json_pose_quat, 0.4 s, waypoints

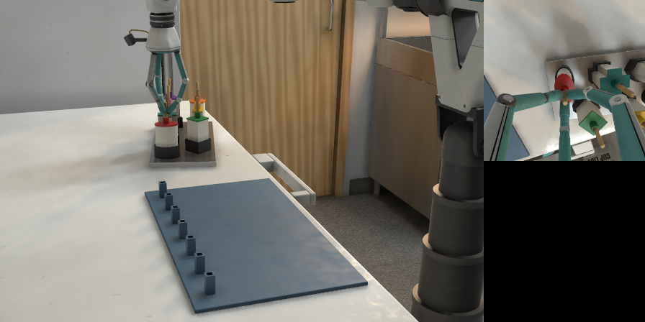R 534 -490 1005, -1 -1 -100, -81 -59 1, 5, tips 0 -9 200, 9 4 200, -7 5 200. Base. Camera 903 1022 1425, -33 -88 -34, -94 35 0
{"arm": {"position": [0.534, -0.490, 1.005], "rotation": [0.006, 0.892, -0.453, 0.000], "gripper": 0.005, "thumb": [0.000, -0.009, 0.200], "index": [0.009, 0.004, 0.200], "middle": [-0.007, 0.005, 0.200]}, "base": [0.000, 0.000, 0.000]}

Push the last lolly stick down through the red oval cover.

{"arm": {"rotation": [0.009, 0.892, -0.453, 0.000], "gripper": 0.014, "thumb": [0.000, -0.014, 0.200], "index": [0.013, 0.007, 0.200], "middle": [-0.012, 0.007, 0.200]}}
